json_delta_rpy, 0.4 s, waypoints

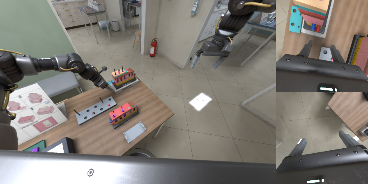R 560 -337 1155, 0 0 -100, 0 100 0, 110. L 594 250 921, 25 -32 -91, -78 -63 1, 61. Base. Camera 126 3 1459, 62 3 -78, 4 -100 0

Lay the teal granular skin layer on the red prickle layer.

{"right": {"position": {"x": 0.0, "y": -0.2, "z": -0.2}}, "left": {"position": {"x": 116.8, "y": 72.0, "z": -60.6}, "rotation": {"roll": -12.0, "pitch": -9.6, "yaw": 1.9}, "grip": 0.53}}
